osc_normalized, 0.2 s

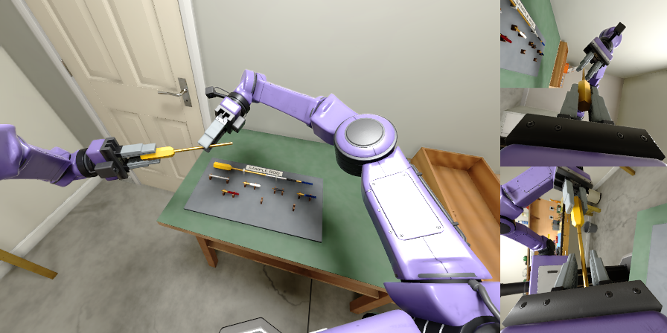R 537 13 300, -59 71 -39, 54 -1 -84, 26. L 532 143 297, 0 -100 0, 5 0 100, 22. Base. Head -12 47. Camera 128 -17 638, 67 -14 -73, -21 -98 0

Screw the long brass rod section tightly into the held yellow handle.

[-0.002, -0.006, -0.001, 0.010, -0.016, -0.014, 0.44, 0.000, 0.000, 0.000, 0.004, 0.177, -0.001, 0.99, 0.000, 0.000, 0.000, 0.000, 0.000]
